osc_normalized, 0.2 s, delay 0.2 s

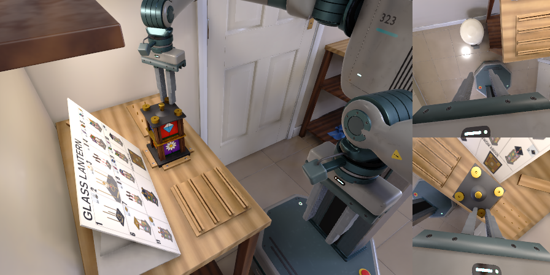R 525 -412 193, 0 0 -100, 56 -83 0, 24. L 407 140 179, 0 0 -100, 6 -100 0, 46. Base. Camera 719 265 630, -33 -67 -66, -90 45 -1

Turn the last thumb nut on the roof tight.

[0.000, 0.000, 0.000, -0.001, 0.000, -0.667, 0.77, 0.000, 0.000, 0.000, 0.000, 0.000, 0.000, 0.29, 0.000, 0.000, 0.000]
